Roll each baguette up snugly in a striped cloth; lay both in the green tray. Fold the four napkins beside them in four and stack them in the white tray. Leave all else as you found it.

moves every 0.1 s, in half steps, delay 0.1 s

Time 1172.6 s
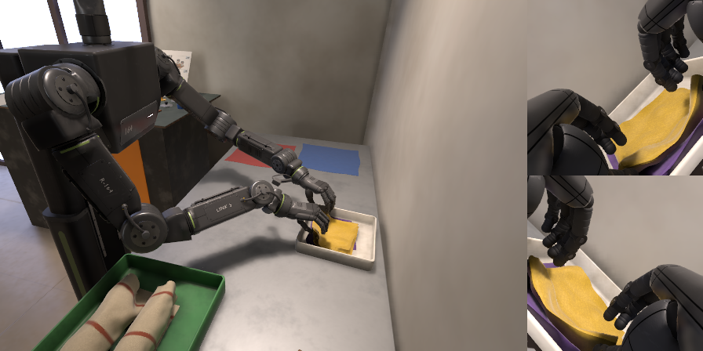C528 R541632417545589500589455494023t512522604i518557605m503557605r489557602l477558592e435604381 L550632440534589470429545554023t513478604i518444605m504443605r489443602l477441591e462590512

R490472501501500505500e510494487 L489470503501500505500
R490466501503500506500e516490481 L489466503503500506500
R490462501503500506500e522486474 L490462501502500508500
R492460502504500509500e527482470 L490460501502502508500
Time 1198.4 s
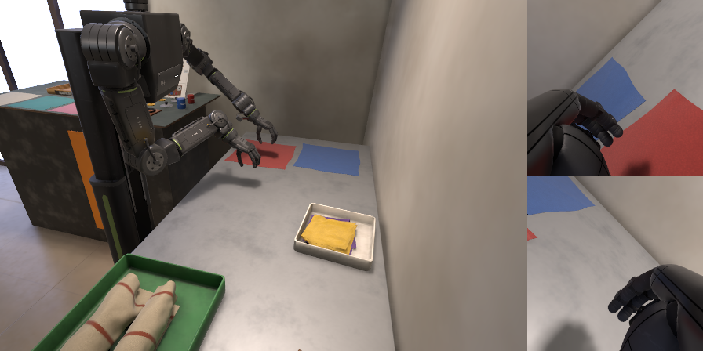C528 R489624507513599498598486482043t512511605i517567605m503567605r490567602l476569592e415593451 L507624565514599496405514528042t513488604i518433606m504433606r489432602l477430592e427547613

B503553506
B502548506
B502543505
B502537504
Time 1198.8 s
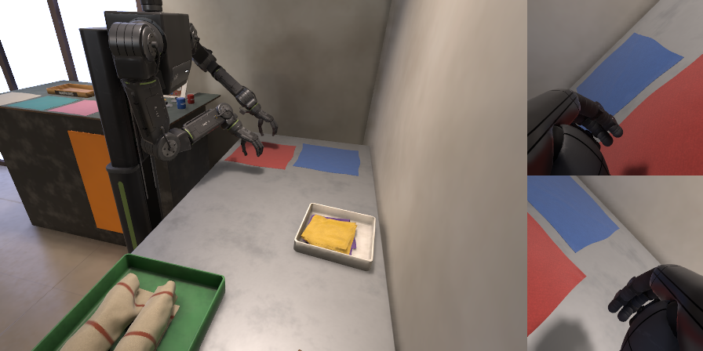C528 R492624532513599498598486484043t512511605i517567605m503567605r490567602l476569592e419593474 L509624591514599496405514526042t513488604i518433606m504433606r489432602l477430592e428547637

B501530503
B501523502
B501515502
hold
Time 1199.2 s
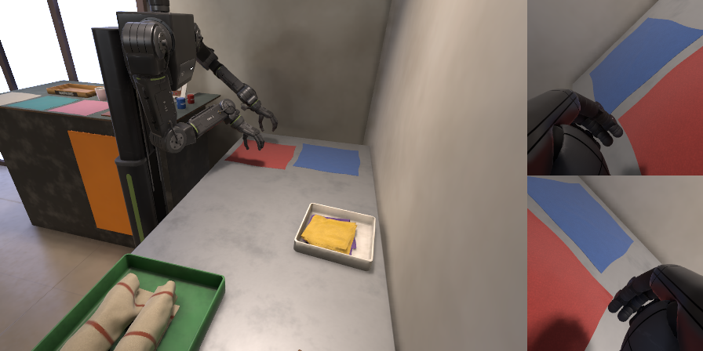C528 R493624546513599498598486485043t512511605i517567605m503567605r490567602l476569592e420593488 L509624605514599496404514525042t513488604i518433606m504433606r489432602l477430592e428547651

hold
hold
hold
hold
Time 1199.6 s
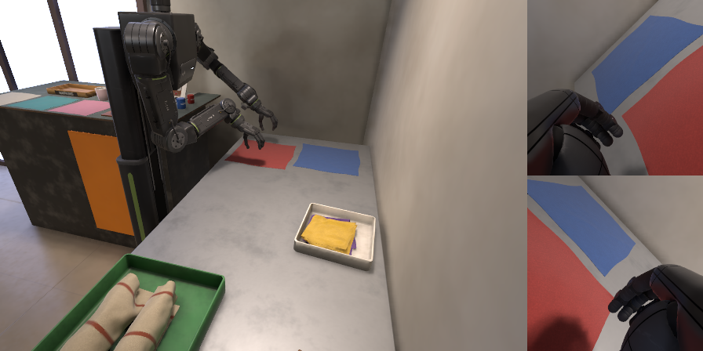C528 R493624547513599498598486485043t512511605i517567605m503567605r490567602l476569592e421593489 L509624606514599497404514525042t513488604i518433606m504433606r489432602l477430592e428547652

hold
hold
hold
hold
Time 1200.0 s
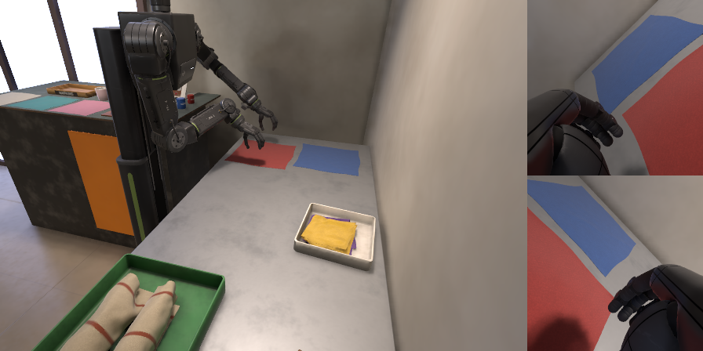C528 R493624548513599498598486485043t512511605i517567605m503567605r490567602l476569592e421593490 L509624607514599496404514525042t513488604i518433606m504433606r489432602l477430592e428547652

R499502497 L499502497
R499508497501500503500 L499508497501500503500
R501514498500502504500 L502514497
R503522495501502505500e514500496 L504520493501500505500
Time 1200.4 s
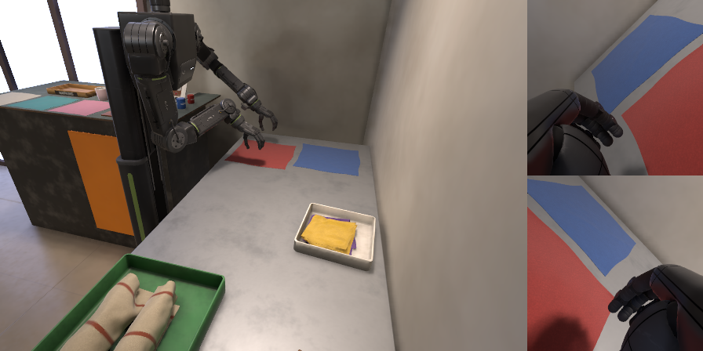C528 R493625548513599498598487485043t512511605i517567605m503567605r490567602l476569592e421593489 L509625606514599496404514525042t513488604i518433606m504433606r489432602l477430592e428547652

R504532493502504508500e521500492 L506530490502500508500
R505538491502504508500e529500487 L507538488503500511500
R505544491501504510500e533498487 L507542488505500512500
R507544492501504510500e537498485 L506542490503500511500
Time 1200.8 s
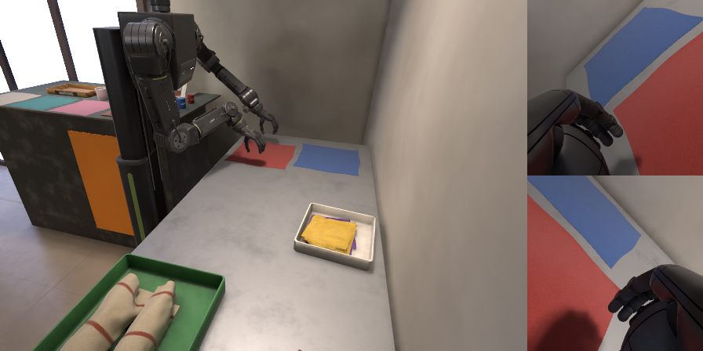C528 R494629547509600499598491483043t512511605i517567605m503567605r490567602l476569592e424593488 L510629605509600497404510525042t513488604i518433606m504433606r489432602l477430592e431551650

R504542493501502510500e537498485 L505540491504500509500
R503538495502502508500e537496485 L504538493503500506500
R501534494e531496486 L503534495
R500530496e525496489 L500528496501500503500
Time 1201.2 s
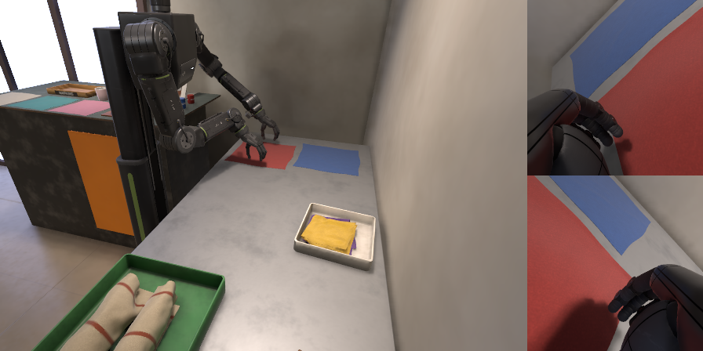C528 R495637546504600499598496482043t512511605i517567605m503567605r490567602l476569592e430593486 L511637604503600499403503525042t513488604i518433606m504433606r489432602l477430592e434556647

R499522497 L499522497
R498516499 L498516499
R498510499 L498512499
R498508499 L498508499
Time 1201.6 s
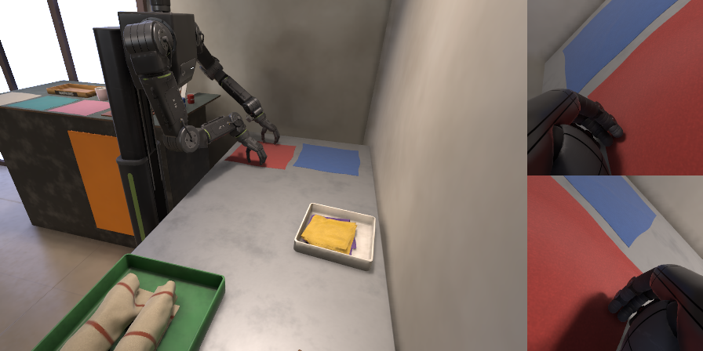C528 R495641546502600499598497481043t512511605i517567605m503567605r490567602l476569592e432592484 L512641604502600499403502526042t513488604i518433606m504433606r489432602l477430592e435559645

hold
Lt500501500
Rt501500500
hold
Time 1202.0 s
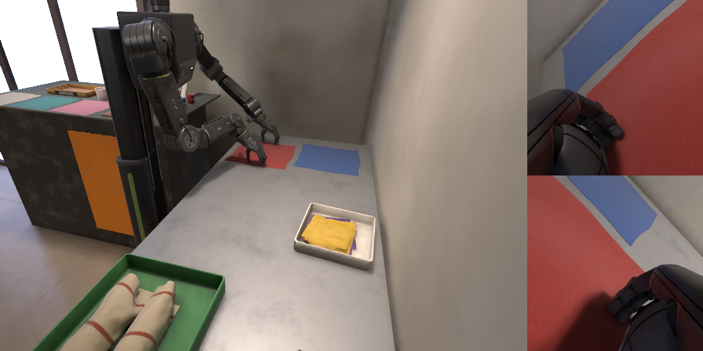C528 R495642546502600500598498481043t512511604i517567605m503567605r490567602l476569592e433592485 L512642604502600499403502525043t512488604i518433606m504433606r489432602l477430592e435559645

hold
Rt501505500i500495500m500495500r500495500l500495500 Lt500495500i500505500m500505500r500505500l500504500
hold
R499504497i500495500m500495500r500495500l500495500 Li500506500m500506500r500505500l500504500
Rt500505500i500496500m500495500r500494500l500495500 Lt500496500i500506500m500506500r500505500l500504500
Ri500496500m500495500r500494500l500495500 Lt500496500i500506500m500506500r500505500l500504500
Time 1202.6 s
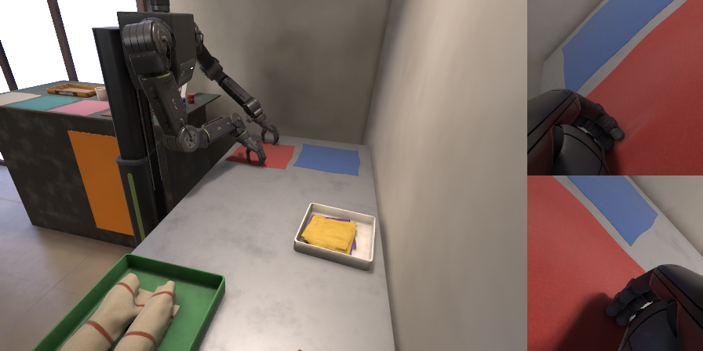C528 R495642546502600500598498482036t512514604i517563605m503562605r490563602l476564592e433592485 L512642604502600499403502525035t512486604i518438606m504438606r489437602l477434592e435559645

Rt500504500i500496500m500495500r500494500l500495500 Li500506500m500506500r500505500l500504500
Rt501504500i500496500m500495500r500494500l501495500 Lt501496500i500506500m500506500r500505500l500505500
Rt501504500i500496500m500495500r500494500l501495500 Lt501496500i500506500m500506500r500505500l500505500
Rt501504500i500496500m500495500r500494500l500495500 Lt501495500i500506500m500506500r500505500l500505500
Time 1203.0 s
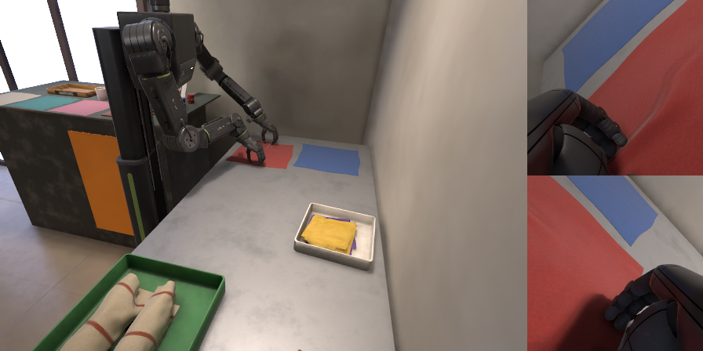C528 R495642546502600500598498481027t512517604i517558605m503556605r490555603l477558592e433592485 L512642604502600499403502525025t512483604i518445606m504446606r489443602l477440592e435559645

Rt500504500i500496500m500495500r500494500l500495500 Lt500495500i500507500m500506500r500505500l500505500
Rt500504500i500496500m500495500r500494500l500495500 Lt500495500i500507500m500506500r500505500l500506500
Rt500504500i500496500m500495500r500494500l500495500 Lt500495500i500507500m500506500r500505500l500506500
Rt500505500i500496500m500495500r500494499l500495500 Lt500495500i500507499m500506500r500505500l500506500
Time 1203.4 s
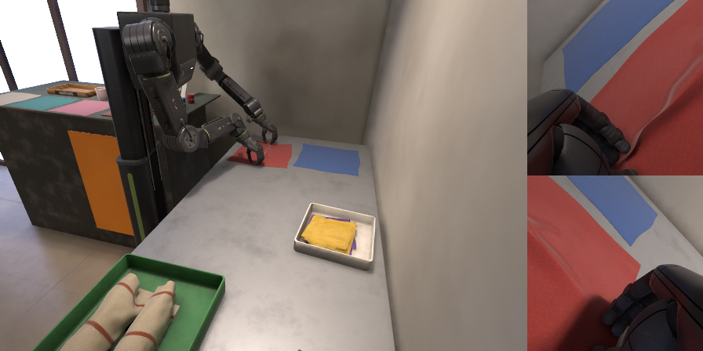C528 R495642546502600500598498481018t512521604i517553605m504550605r490547603l477551592e433592485 L512642604502600499403502525012t512478604i518453606m504454606r489450602l476446592e435559645

Rt500505500i500495500m500495500r500494499l500495500 Lt500495500i500507498m500506500r500505500l500506500
Rt500505500i500495500m500495500r500494500l500495500 Lt500494500m500505500r500505500l501506500
Rt500505500i500495500m500495500l500495500 Lt500493500r500506500l501506500
Rt501506500i500495500m500494500r500498500l500495500 Lt500492499m500501499r500506500l500506500
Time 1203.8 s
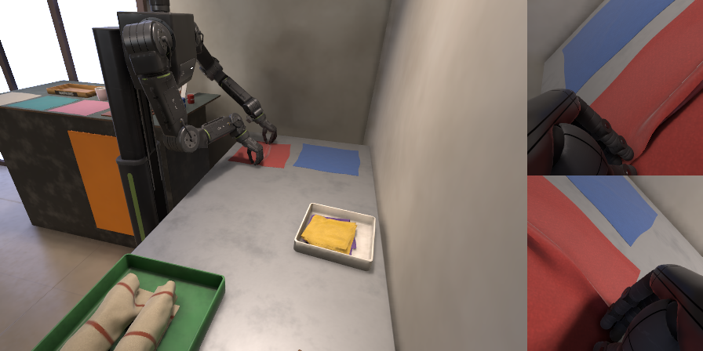C528 R495642546502600500598498481009t512524604i517547605m503544606r489540602l477545592e433592485 L512642604502600499403502526002t513475605i518461605m504460606r489456602l477454592e435559645

Rt501507500i500495500 Lt500491498i499503499m500504498
Rt501508500i500494499m500499500 Lt501483494i498507497m500507497
Rt500509499m500500499 Lt502476490i498511495m501509496
Rt501513496i500495498m500495498 Lt502475489i498512494
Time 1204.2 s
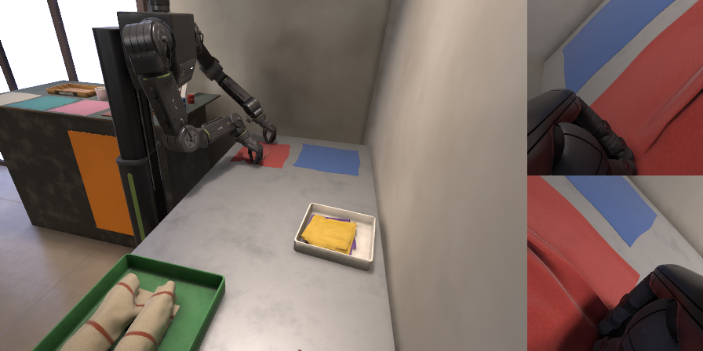C528 R495642546503600500598497482002t512526606i517541605m503541606r489538602l476540592e433592485 L512642604502600499403502526000t513471605i517462604m503461606r489462602l476460592e435559645

Rt502520492i499492496m501492496 Lt502479490
Rt503524489i498488494m501492496
hold
Rt503520490
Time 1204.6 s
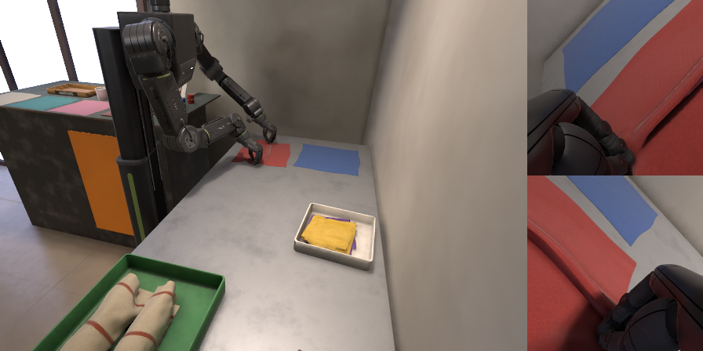C528 R495642546502600500598498481000t512535603i518540605m504537604r489538602l477540592e433592485 L512642604502600499403502525000t511465603i518464603m502463605r489462602l476460592e435559645

hold
hold
Rt503518491
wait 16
R498500499 L497500498
R498498499 L497498498
R497492498 L497494498
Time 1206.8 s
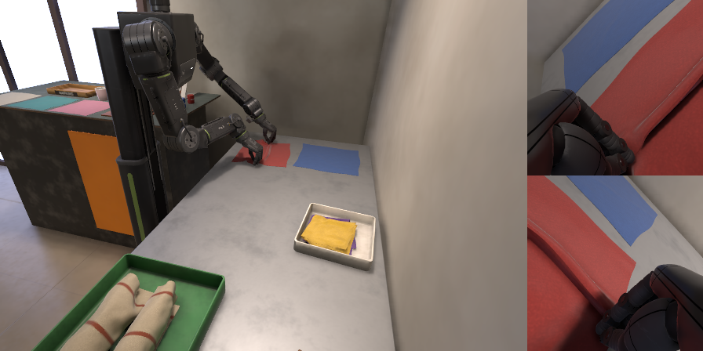C528 R495642546503600500598497481000t513537603i519540605m505537604r489538602l477540592e433592485 L512642604502600499403502525000t511464602i518464603m502463605r489462602l476460592e435559645

R497488498 L498488499499500497500
R497482498499500497500 L498482499
R498478499 L498476499m502506496
R498474499e487502506 L497474498499500497500
